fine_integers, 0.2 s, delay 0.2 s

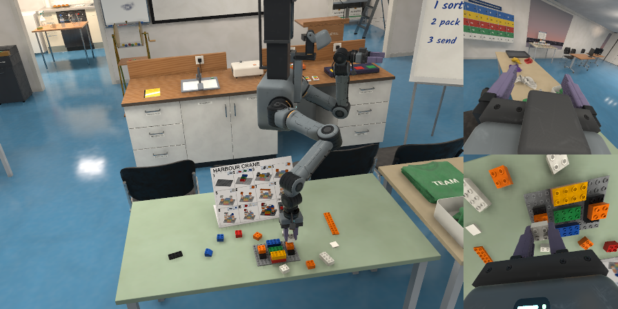R 177 -695 847, 0 0 -100, -92 -39 0, 30. L 518 127 1421, 99 -15 2, -15 -99 3, 94. Base. Camera 351 -1975 2014, -27 82 -50, 96 28 -6
17714,-69521,84747,26126,-17380,-27,3039,51770,12705,142107,21123,-1350,21421,9400,0,0,0

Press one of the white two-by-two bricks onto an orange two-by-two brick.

17499,-69668,84041,26161,-17338,-36,0,51800,12718,142133,21121,-1350,21434,9400,-14,-5,0
